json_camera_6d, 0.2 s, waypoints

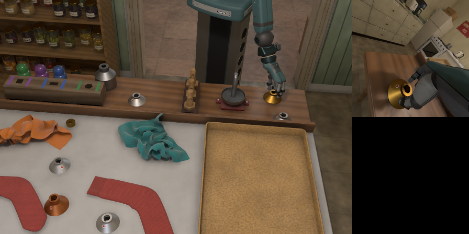R 426 -111 1725, -3 72 69, 47 62 -63, 29, tips 15 16 125, 15 78 126, 6 44 74. Base. Camera 1163, 0 -72 -70
{"arm": {"position": [0.426, -0.111, 1.725], "rotation": [0.885, -0.302, 0.355, 0.465, 0.621, -0.630], "gripper": 0.029, "thumb": [0.015, 0.016, 0.125], "index": [0.015, 0.078, 0.126], "middle": [0.006, 0.044, 0.074]}, "base": [0.000, 0.000, 0.000]}

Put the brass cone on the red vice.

{"arm": {"position": [0.424, -0.111, 1.725], "rotation": [0.962, -0.264, 0.071, 0.237, 0.680, -0.694], "gripper": 0.029, "thumb": [0.015, 0.015, 0.125], "index": [0.015, 0.078, 0.126], "middle": [0.006, 0.044, 0.074]}, "base": [0.000, 0.000, 0.000]}
